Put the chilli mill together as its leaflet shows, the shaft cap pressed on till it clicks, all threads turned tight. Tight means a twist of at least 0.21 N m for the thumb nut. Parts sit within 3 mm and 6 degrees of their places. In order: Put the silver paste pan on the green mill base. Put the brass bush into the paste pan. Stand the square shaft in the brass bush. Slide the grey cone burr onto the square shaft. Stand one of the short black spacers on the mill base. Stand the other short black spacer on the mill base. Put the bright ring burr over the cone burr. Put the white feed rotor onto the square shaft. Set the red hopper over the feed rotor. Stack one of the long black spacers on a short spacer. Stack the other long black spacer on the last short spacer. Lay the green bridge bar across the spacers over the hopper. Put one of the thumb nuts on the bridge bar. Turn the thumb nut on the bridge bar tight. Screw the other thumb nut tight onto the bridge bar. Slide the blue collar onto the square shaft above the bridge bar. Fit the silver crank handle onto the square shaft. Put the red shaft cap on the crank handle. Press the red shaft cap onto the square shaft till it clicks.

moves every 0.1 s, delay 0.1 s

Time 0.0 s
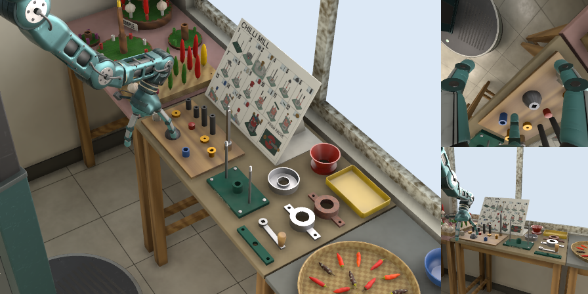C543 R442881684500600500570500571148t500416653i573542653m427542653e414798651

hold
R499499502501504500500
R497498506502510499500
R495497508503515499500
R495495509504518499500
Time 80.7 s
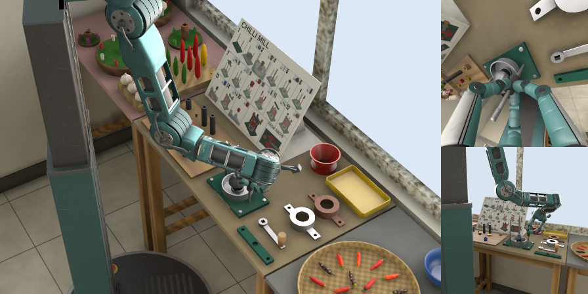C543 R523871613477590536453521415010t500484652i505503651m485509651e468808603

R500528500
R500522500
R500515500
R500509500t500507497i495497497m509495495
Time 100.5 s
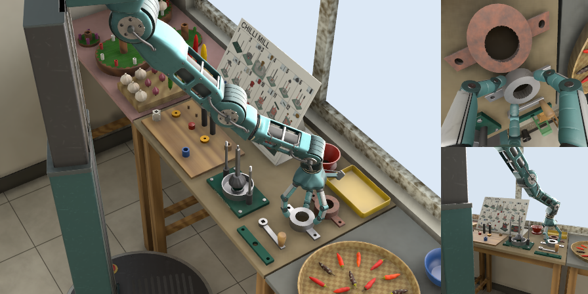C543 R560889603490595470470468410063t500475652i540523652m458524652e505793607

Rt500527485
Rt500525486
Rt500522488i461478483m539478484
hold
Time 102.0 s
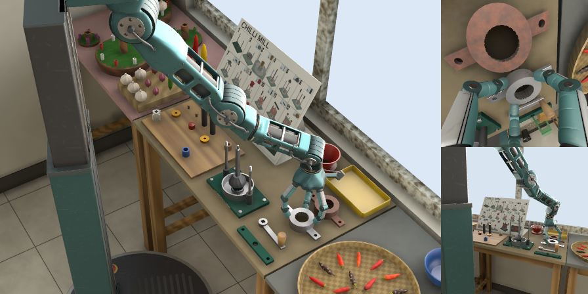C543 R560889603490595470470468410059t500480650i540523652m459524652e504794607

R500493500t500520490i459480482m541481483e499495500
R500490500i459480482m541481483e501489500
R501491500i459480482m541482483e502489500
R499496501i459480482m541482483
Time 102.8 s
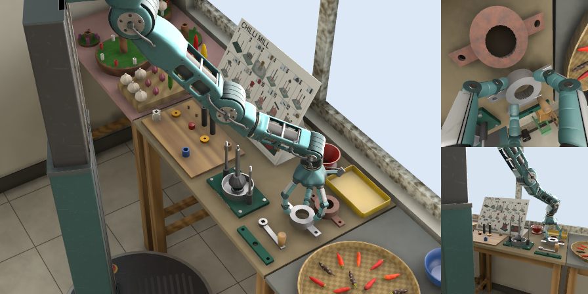C543 R560886603490595470470468410059t500480650i540523652m459524652e504791607

R500492501i458481482m542482483
R499478501t500519491i458481482m542483483
R498467501i458481482m542483483
R496460502i458481482m542483483
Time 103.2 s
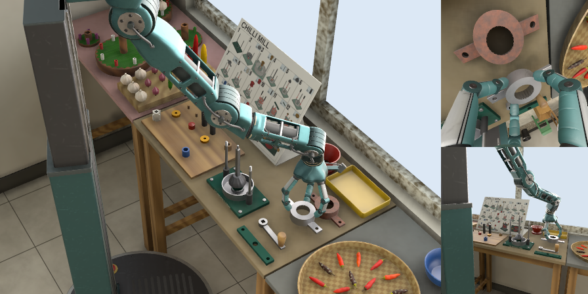C543 R560880603490595470470469410059t500480650i540523652m459524652e501794608

R494453504i458481482m542483483
R491449506i458481482m542483483
R487449508i458481482m542483483
R481452512i458481482m542483483
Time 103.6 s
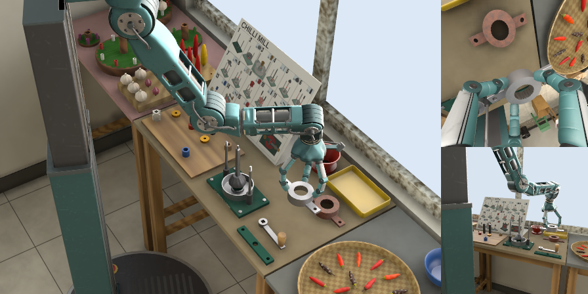C543 R557861605490595470470469410059t500480650i540523652m459524652e492800609

R476456516t500518491i458481481m542483482
R470462520i458481482m542483482
R465469523i458482482m543483482
R461476525i459482482m542484482
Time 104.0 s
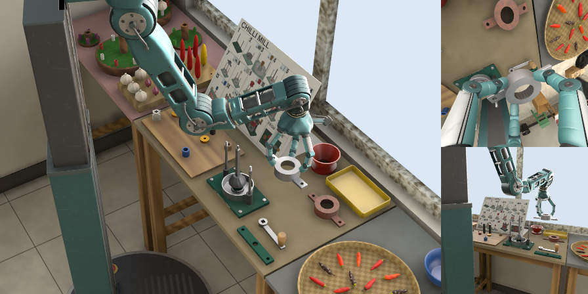C543 R546844612491595470470469410059t500479650i540523652m459523652e484804611

R459483527i459482482m543484482
R457488528i458482482m543484482
R457490529t500517492i459482482m543484482
R458494528i459482482m543484482
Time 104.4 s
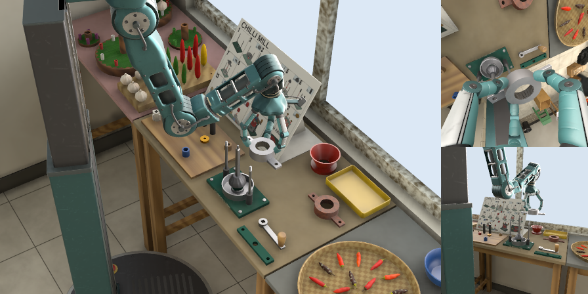C543 R528837624490595470470468410059t500479650i540523652m459523652e473808614

R461500526i459482482m543484482
R471511519i459483482m543484482
R487522509i459483482m543484482
R497525502i459483483m543484482
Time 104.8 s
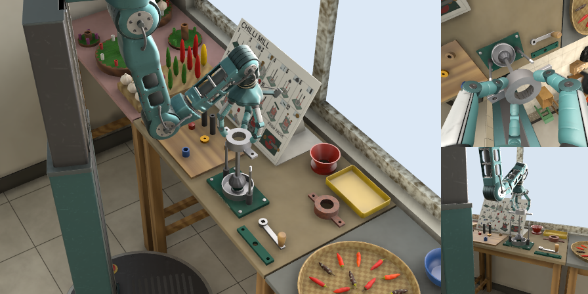C543 R514839633490595470470468410059t500479651i540523652m459523652e461810614

R501520500i459483483m543484482
R501512500t500516493i459483483m543484482
Ri459483483m543485482
R500500500i459483483m543485482
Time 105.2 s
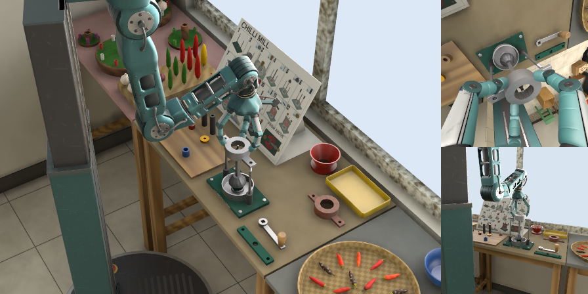C543 R514847633490595470470468410059t500479651i540523652m459523652e457810613

Ri459483483m543485482
Ri459483483m544485482
Ri459483483m544485482
R501500501501502500500i459483483m544485482
R502502502501503499500t500515493i458483482m544485481
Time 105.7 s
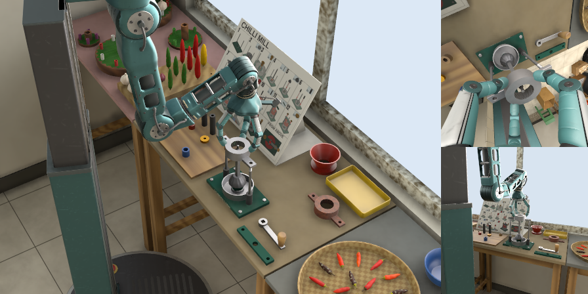C543 R514847633490595470470468410059t500479651i540523652m459523652e457810613

R502503502501503499500i458483482m544485481
R501504501i458483482m544485481
R500505500i458484482m543486482
R500505500i458484482m543486482
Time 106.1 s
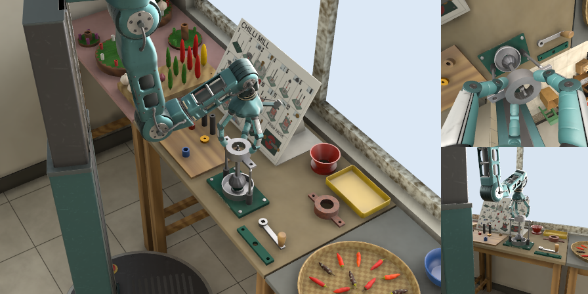C543 R515849634490595472467470411059t500479651i540523652m460523652e456810613

R500504500i458484482m543486482
R500503500i458484483m544486482
Ri458484483m544486482
Rt501514494i458484482m544486482
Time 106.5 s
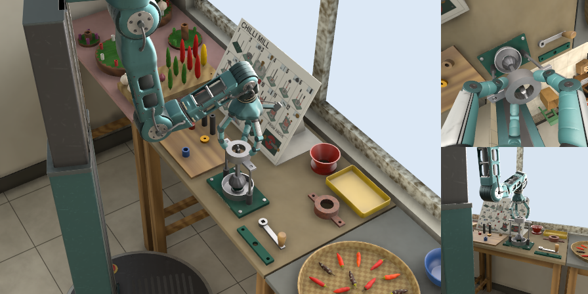C543 R515851634490595472467470411059t500479651i540523652m460523652e456810612

Ri458484482m544486482
Ri458484482m544487482
R499501501500501500500i458484482m543487482
R499504501i458484482m543487482
R500509500i458484482m544487482
R500514500500500499500i458484482m543487482
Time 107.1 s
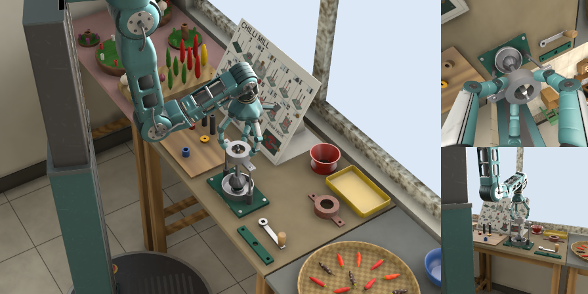C543 R515852634490595472466470411059t500479651i540523652m460523652e455810612

R500518500t501513494i458484482m543487482
R499520500500500500500i458484482m543487482
R500520500i458484482m543488482
R500520500i458484482m543488482
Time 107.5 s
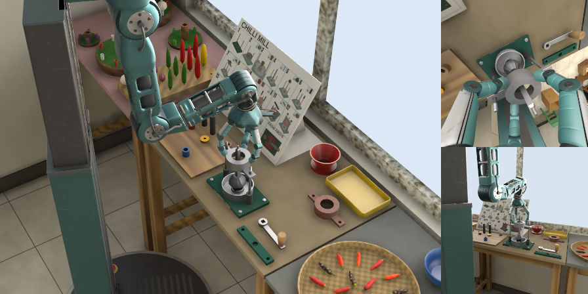C543 R515859634490596472466470411059t500479651i540523652m460523652e453811611

R500520500i458484482m544488482
R499520500t501513495i458484482m544488482
R499520500t501513495i458484482m544488482
R500519500t501513495i458485482m544488482
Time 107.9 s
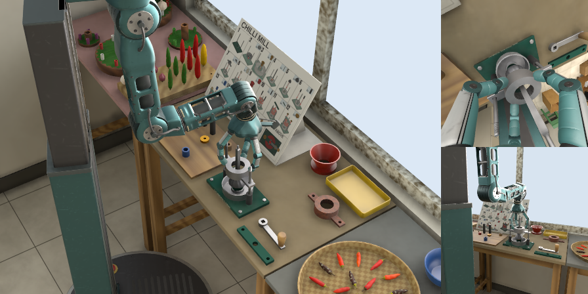C543 R515869634490596472466470411059t500479651i540523652m460523652e452811611

R500516500i458485482m544488482
R500512500t501513494i458485482m544488482
R500507500i458485482m544488482
Rt501512495i458485482m544488482
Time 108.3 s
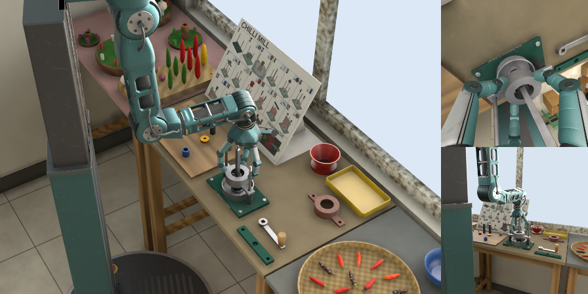C543 R515875634490596472466470411059t500479651i540523652m460523652e452811611

Rt501512495i458485482m544488482
Rt501512495i457485482m544488482
Rt501512495i457485482m544488482
R500500500t500506497i477491494m522491494
Rt500501500i500500501m500500501
Rt500499500i501500500m499500500
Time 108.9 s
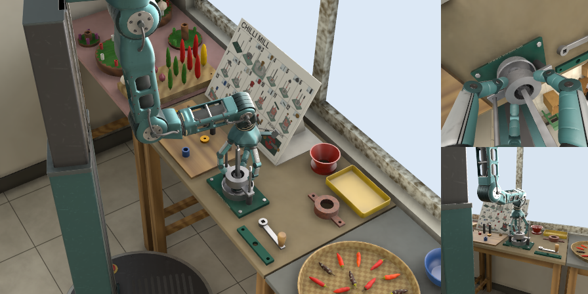C543 R515876634490596472466471411060t500479651i540523652m459523652e452811611

Rt500498500i501501500m499500500
Rt500498500i501500500m499500500
Rt500497500i501501500m499501500
Rt500487501i507504500m493504500
Rt500477501i512507500m488507500
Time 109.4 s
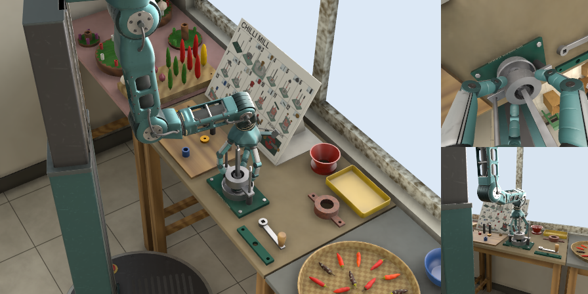C543 R515876634490596472466470411066t500476652i543525653m457525652e452811611

Rt500478501i508505500m491505500
Rt500486500i502501500m497502500
Ri497498500m503499500
Ri496498500m504498500
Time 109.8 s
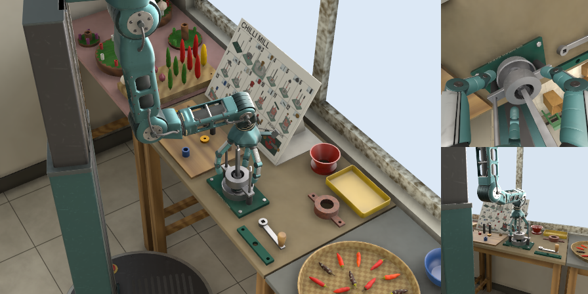C543 R515876634490596472466470411096t500452653i551530653m447530652e452811611

Ri496498500m505497500
Ri496498500m505497500
Ri496498500m505497500
Ri496497500m504498500
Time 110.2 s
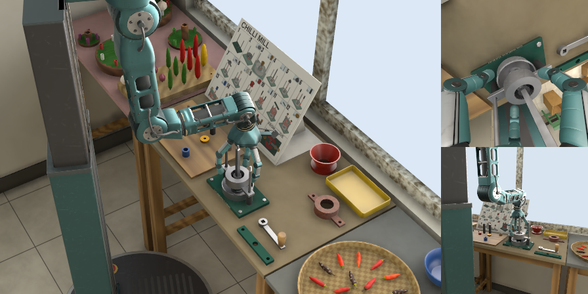C543 R515876634490596472466470411089t500451653i547527653m452528652e452811611

Rm504498500
hold
hold
hold
hold
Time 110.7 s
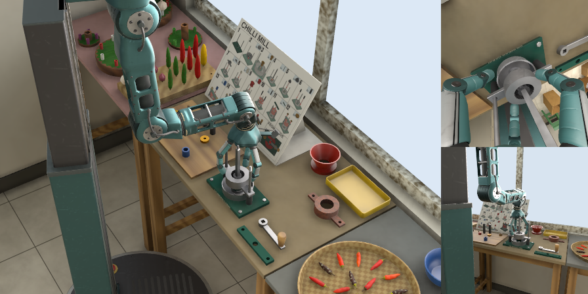C543 R515876634490596472466470411083t500451653i544525653m457525652e452811611

hold
R500494500501495500500
R499489501502490501500
R499488501503486502500
R498491501503483502500
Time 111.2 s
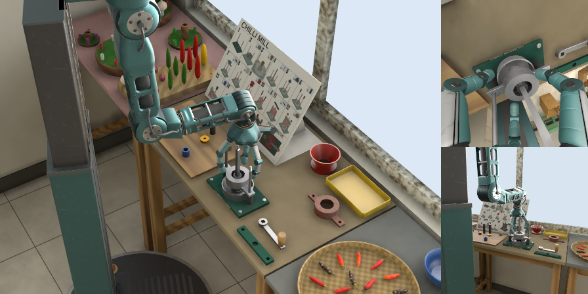C543 R514873634492596473475472407083t500451653i543525653m457525652e452811611

R498493502503481502500
R496494504503481502500
R495494505503482502500
R494494506503482502500t500503500i498499500m502499500
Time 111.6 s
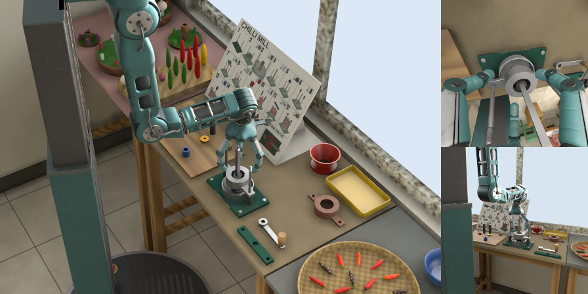C543 R513870635497597476501476403083t500451653i543525653m457525652e453811611

R493495508503482502500t500508500i493496500m507496500
R492496510503482502500t500512500i490494500m510494500
R489497512503482502500t500512500i489494500m510494500
R486497514504481502500t500511500i489494500m510494500
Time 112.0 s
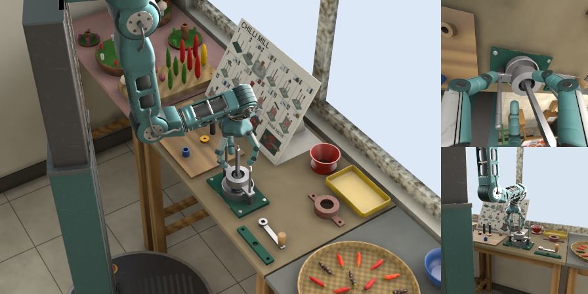C543 R510868639500598480527480406066t500460653i537521653m464521652e453811611

R482498518503481502500t500505500i495497500m504498500
R479500523503482503500t500504500i495497500m504498500
R473503530503483503500t500503499i496498499m504498499
R468505536503483502500t500512496i486492494m514492495
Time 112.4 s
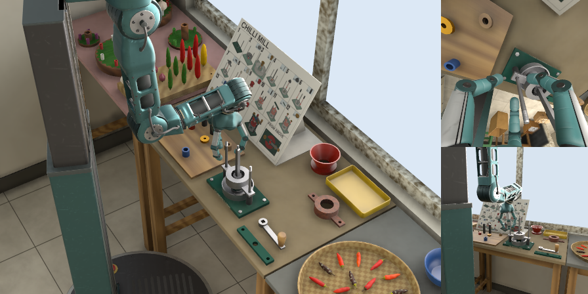C543 R502868648502599484552486416049t500468653i529517653m471517652e452811611

R465506539503484502500t500501500i498499500m501500500
R463507540503485502500t500498501i502501501m499501501
R463507541503486502500t500494502
R463507542504486502500
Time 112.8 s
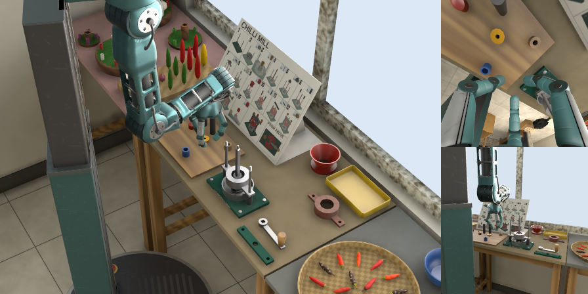C543 R487871664503599488571490430042t500471652i525514652m474515652e451811611

R464507542504486502500
R464507541503486502500
R464507542503486502500
R463507542503486502500
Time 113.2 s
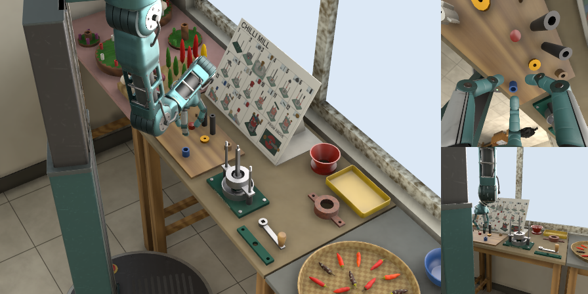C543 R472874682503600493584494446045t500469652i527515652m474515652e454810617

R463507542503486502500
R464507541503486502500
R466507539504487502500
R469506535503488502500
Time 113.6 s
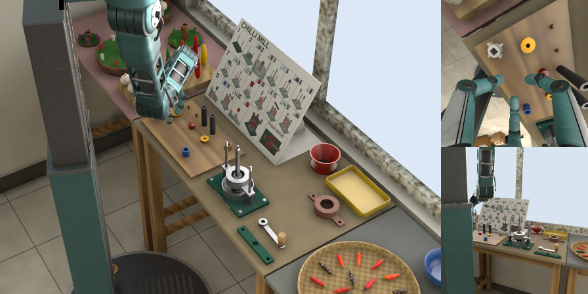C543 R456877699502600497594497465045t500469652i527515652m474515652e456808630

R476504528502490502500
R483503520502493502500
R491502511
hold
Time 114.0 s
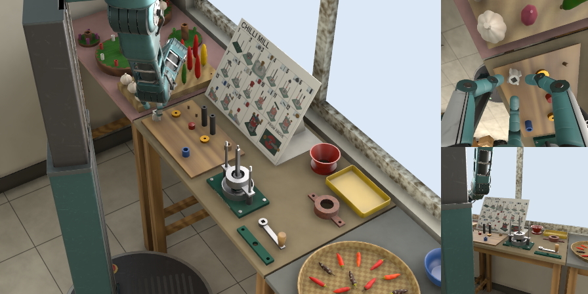C543 R447879710500600500597500477045t500469652i527515652m474515652e455804642

hold
hold
hold
hold
hold
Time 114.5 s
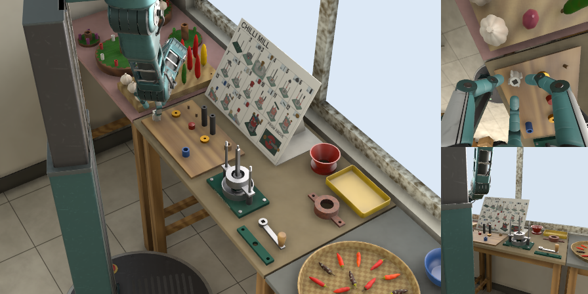C543 R447879710500600500597500477045t500469652i527515652m474515652e455804643

hold
R501509500
R501517500t500503500i498499500m502499500
R501517500t500505500i496498500m503498500
R500512500
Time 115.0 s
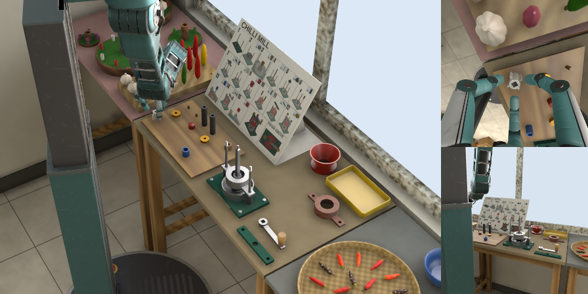C543 R447882710500600500597500477044t500470652i526515652m474515652e455803644

R500506500501500500500t500505500i496498500m504498500
Rt500505500i496498500m503498500
R500500499t500505500i496498500m503498500
Rt500505500i496498500m504498500
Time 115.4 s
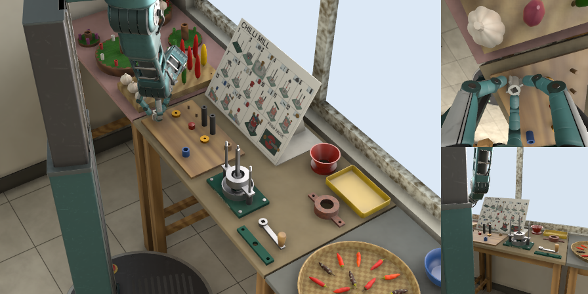C543 R447886710500600501597500477033t500476652i522513652m478513652e455803645

Rt500505500i496498500
Rt500505500i499500500m504498500
Rt500502499i497498498m502499499
Rt500504497i492496496m506497497
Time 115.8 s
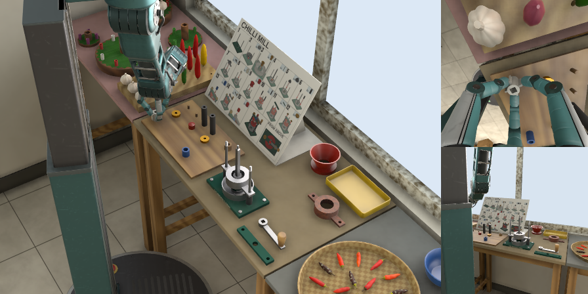C543 R447886710500600501597500477027t500481653i520511653m480511653e455803645

Rt500507496i487493494m509495495
Rm509495495
Rm508496496
Rt500503499i492495497m502499500
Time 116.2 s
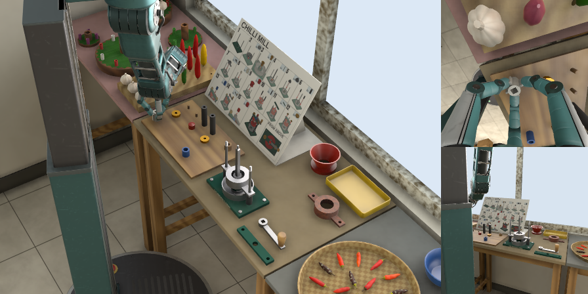C543 R447886710500600501597500477023t500482651i520511652m484509650e455803645

R501498499m502500500
R506491493500504500500i490494496m502500500
R512484484500509500500m503499499
R519480475500514500500
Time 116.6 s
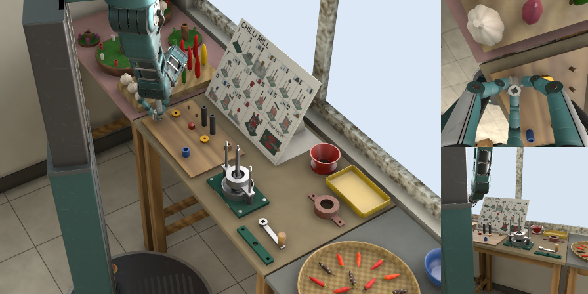C543 R448884709500600501597500475023t500482652i520511652m483510651e455804643

R523479470500517500500t500505498i489493495m505499498
R525480468500519500500i488492495m506498498
R526481468499519500500t500506497i487492493m507498497
R526481468499519500500i487492494m506498498
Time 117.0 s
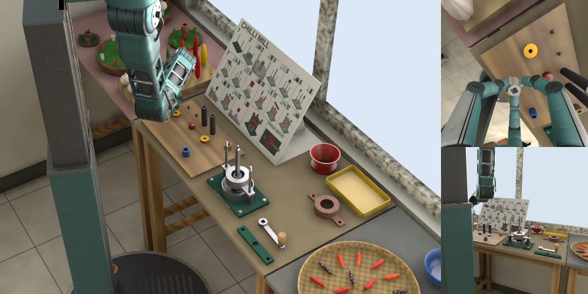C543 R457875698499600501589501453023t500482652i520511652m483510651e455809626

R525481469499518500500i488492494m506499497
R525481468500518499500m506499498
R525480468500518499500i488492494m506499498
R525480468499519500500i488492494m506499498
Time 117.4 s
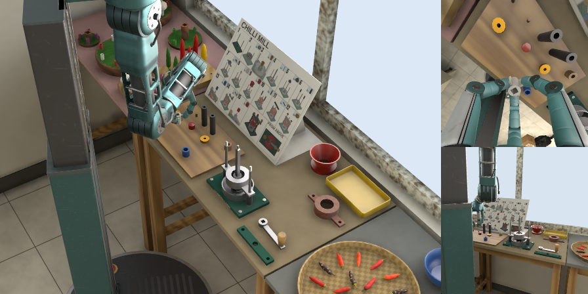C543 R468867684499600501573501432022t500483651i519511652m484509651e451811612

R525481469499519500500i488492494m506499498
R525481469499518500500i488492494m506499498
R525481469499518500500t501505498i488492494m506499498
R525481469499518499500t501505498i488492494m506500498
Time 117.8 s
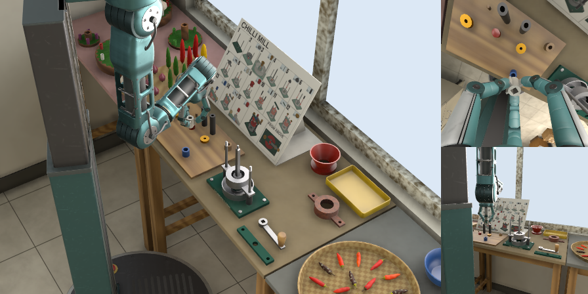C543 R478859671499600501552501414023t500483651i519511652m484509651e445810605

R525481468499519499500t501505498i488492494m506500498
R526480468499519500500t501505498i488492494m506500498
R526480469499518500500t501505498i488491494m506500498
R526481469499518499500t501505498i488491494m506500498
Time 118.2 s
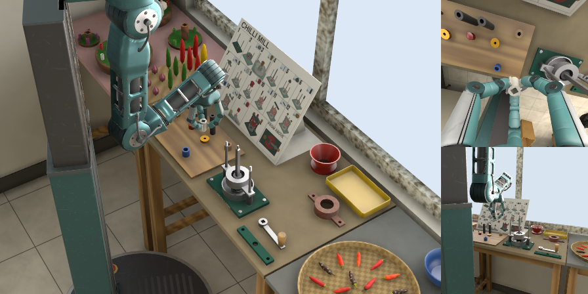C543 R489850657499600501526501404023t500483651i519511652m484509651e441810604

R526481469499518499500t501505498i488491494m506500498
R526481469499518500500t501505498i488491494m506500499
R526480469499518500500t501505498i488491494m506501499
R526481469499519500500t501505498i488491494m506501499
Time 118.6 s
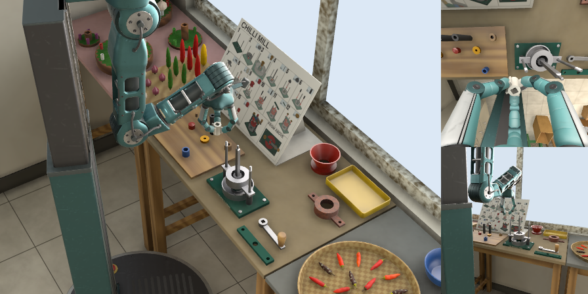C543 R500841642499600501497501400023t500482651i519511652m483510651e442810609

R526482469499518500500t501505498i488491494m506501498
R523489473499517500500t501505498i488491494m506501498
R518496478500515500500t501505498i488491494m506501498
R510505487500510500500t501504499i490492495m504502499
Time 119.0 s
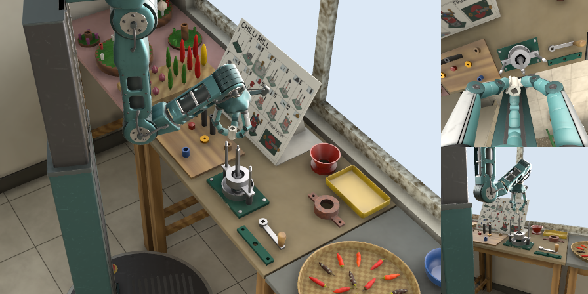C543 R510835630499600501471501404023t500482651i519511652m484509651e449811610

R504511495499505500500t501503499i492493495m502503499
R501509499499502499500i492493496m503503500
R500504500i490492495m503502499
Ri489491494m503502499
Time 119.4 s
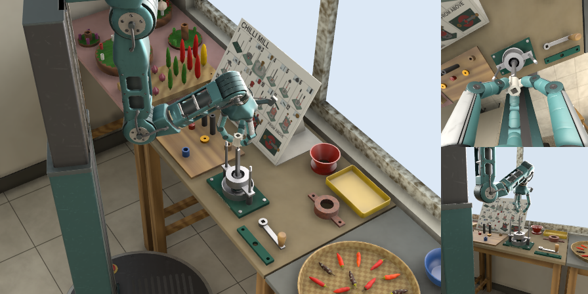C543 R512838628500600501464501407024t500482652i519511652m483510652e447811610

Ri490492495m504502499
Ri490492495m503502499
R500501501499498499500i491492495m503502499
R500503502498497498500i491492495m503502499
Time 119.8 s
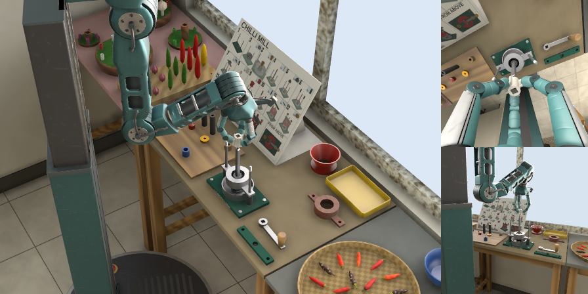C543 R512838628500600501464501407023t500482652i519511652m483510651e447811610

R500504502i490492495m503502499
R501505501i490492495m503502499
R501505500i491492495m503502500
R500506500i491492495m503502500
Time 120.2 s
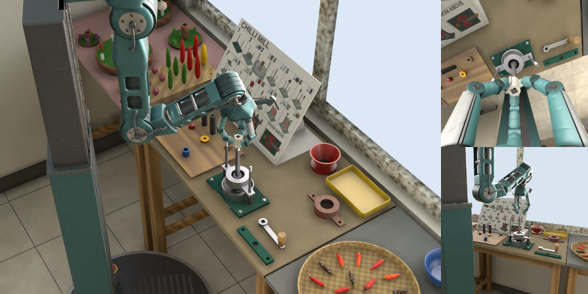C543 R513840628502600499466500406023t500482652i519511652m483510651e446811610

R500506500i491492495m503502500
R500506500i490492495m504502499
R500505500i491492495m504502499
R499505500i491492495m503502499
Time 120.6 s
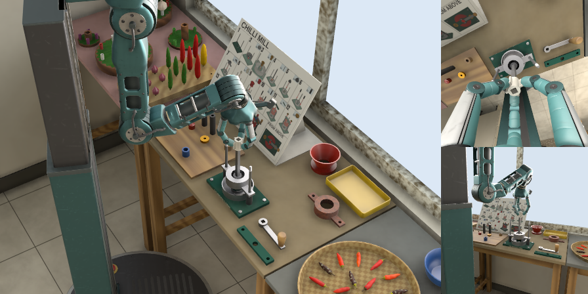C543 R513843628502600499466500406023t500482652i519511652m483510651e445811610

R500505500i491492495m503502499
R500505500i491492495m503502499
R500503500i491492495m503502499
Ri491492495m503502500
